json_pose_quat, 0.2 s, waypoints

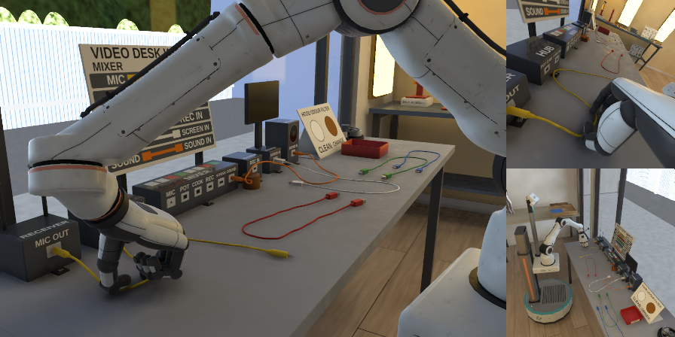R 575 333 -2, 25 0 -97, 2 -100 1, 7, tips 25 46 154, 25 87 157, 9 62 105, -14 57 94, -30 55 85. Base. Camera -25 703 372, 65 -72 -25, -74 -67 0
{"arm": {"position": [0.575, 0.333, -0.002], "rotation": [0.003, 0.992, 0.009, 0.124], "gripper": 0.007, "thumb": [0.025, 0.046, 0.154], "index": [0.025, 0.087, 0.157], "middle": [0.009, 0.062, 0.105], "ring": [-0.014, 0.057, 0.094], "little": [-0.030, 0.055, 0.085]}, "base": [0.000, 0.000, 0.000]}

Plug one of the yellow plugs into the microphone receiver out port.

{"arm": {"position": [0.539, 0.328, -0.002], "rotation": [0.005, 0.993, 0.009, 0.120], "thumb": [0.024, 0.046, 0.155], "index": [0.025, 0.087, 0.156], "middle": [0.009, 0.061, 0.105], "ring": [-0.014, 0.057, 0.093], "little": [-0.030, 0.056, 0.084]}}
